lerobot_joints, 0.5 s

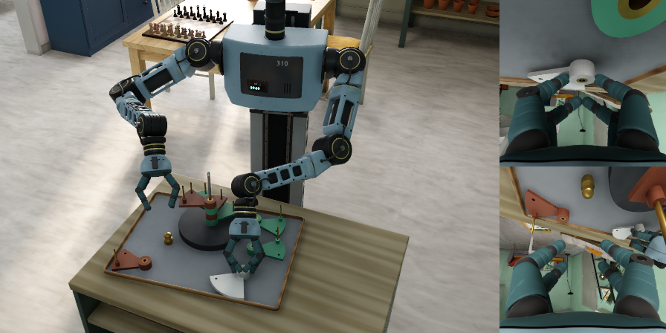R joints 36 59 -37 115 51 -61 -66, 571 -229 955, 66 25 -71, -34 94 0, 48, tips 19 -32 131, 19 32 131, -19 32 131, -19 -32 131. L joints 47 0 -54 64 -1 -71 -29, 657 20 843, 70 10 -71, -14 99 0, 31, tips 18 23 130, 19 -25 130, -19 -8 126, -19 7 126. Torso joints 680. Base. Camera 1602 237 1889, -79 -16 -59, -20 98 -1
{"right_j1.pos": 36.3, "right_j2.pos": 58.5, "right_j3.pos": -37.5, "right_j4.pos": 114.9, "right_j5.pos": 51.0, "right_j6.pos": -60.9, "right_j7.pos": -65.9, "right_grip.pos": 43, "right_thumb_x.pos": 18.7, "right_thumb_y.pos": -31.8, "right_thumb_z.pos": 130.9, "right_index_x.pos": 18.6, "right_index_y.pos": 32.3, "right_index_z.pos": 131.0, "right_middle_x.pos": -18.6, "right_middle_y.pos": 32.0, "right_middle_z.pos": 130.9, "right_ring_x.pos": -18.6, "right_ring_y.pos": -31.7, "right_ring_z.pos": 131.3, "left_j1.pos": 47.3, "left_j2.pos": -0.1, "left_j3.pos": -54.5, "left_j4.pos": 64.4, "left_j5.pos": -1.3, "left_j6.pos": -70.6, "left_j7.pos": -29.2, "left_grip.pos": 28, "left_thumb_x.pos": 18.1, "left_thumb_y.pos": 22.6, "left_thumb_z.pos": 130.1, "left_index_x.pos": 18.6, "left_index_y.pos": -25.0, "left_index_z.pos": 130.5, "left_middle_x.pos": -18.6, "left_middle_y.pos": -8.3, "left_middle_z.pos": 126.1, "left_ring_x.pos": -18.6, "left_ring_y.pos": 6.8, "left_ring_z.pos": 125.8, "t1.pos": 679.6, "forward.pos": 0.0, "left.pos": 0.0, "turn_left.pos": 0.0}

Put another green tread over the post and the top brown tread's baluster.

{"right_j1.pos": 36.3, "right_j2.pos": 58.6, "right_j3.pos": -37.4, "right_j4.pos": 115.0, "right_j5.pos": 51.0, "right_j6.pos": -61.0, "right_j7.pos": -65.9, "right_grip.pos": 43, "right_thumb_x.pos": 18.7, "right_thumb_y.pos": -32.3, "right_thumb_z.pos": 130.9, "right_index_x.pos": 18.6, "right_index_y.pos": 32.4, "right_index_z.pos": 130.9, "right_middle_x.pos": -18.6, "right_middle_y.pos": 32.3, "right_middle_z.pos": 130.8, "right_ring_x.pos": -18.6, "right_ring_y.pos": -31.0, "right_ring_z.pos": 131.2, "left_j1.pos": 47.2, "left_j2.pos": 0.0, "left_j3.pos": -54.5, "left_j4.pos": 64.6, "left_j5.pos": -1.3, "left_j6.pos": -70.6, "left_j7.pos": -29.2, "left_grip.pos": 46, "left_thumb_x.pos": 18.1, "left_thumb_y.pos": 31.8, "left_thumb_z.pos": 130.7, "left_index_x.pos": 18.6, "left_index_y.pos": -34.8, "left_index_z.pos": 131.0, "left_middle_x.pos": -18.6, "left_middle_y.pos": -30.4, "left_middle_z.pos": 131.1, "left_ring_x.pos": -18.6, "left_ring_y.pos": 30.5, "left_ring_z.pos": 130.8, "t1.pos": 679.6, "forward.pos": 0.0, "left.pos": 0.0, "turn_left.pos": 0.0}
